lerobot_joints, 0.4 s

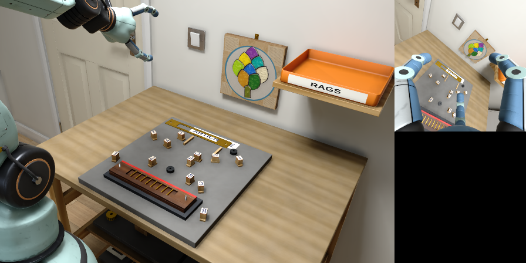R joints 11 -26 133 -34 4 119, 436 -94 439, 86 -21 -46, -19 -98 11, 120, tips 0 -68 147, 59 34 147, -59 34 147. Torso joints 272. Base. Camera -477 -460 739, 83 18 -53, 23 -97 4
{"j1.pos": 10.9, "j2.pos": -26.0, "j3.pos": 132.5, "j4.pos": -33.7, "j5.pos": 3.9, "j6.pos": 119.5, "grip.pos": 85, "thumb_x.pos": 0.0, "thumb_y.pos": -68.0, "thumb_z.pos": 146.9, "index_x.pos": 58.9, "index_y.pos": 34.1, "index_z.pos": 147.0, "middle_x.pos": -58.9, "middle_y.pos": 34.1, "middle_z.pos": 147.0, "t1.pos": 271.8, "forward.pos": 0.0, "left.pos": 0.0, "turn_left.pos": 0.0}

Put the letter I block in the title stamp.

{"j1.pos": 12.9, "j2.pos": -19.6, "j3.pos": 127.6, "j4.pos": -30.7, "j5.pos": 11.1, "j6.pos": 102.3, "grip.pos": 64, "thumb_x.pos": 0.0, "thumb_y.pos": -57.5, "thumb_z.pos": 146.8, "index_x.pos": 43.0, "index_y.pos": 24.7, "index_z.pos": 146.9, "middle_x.pos": -43.0, "middle_y.pos": 24.7, "middle_z.pos": 146.9, "t1.pos": 271.8, "forward.pos": -0.1, "left.pos": 0.0, "turn_left.pos": 0.0}
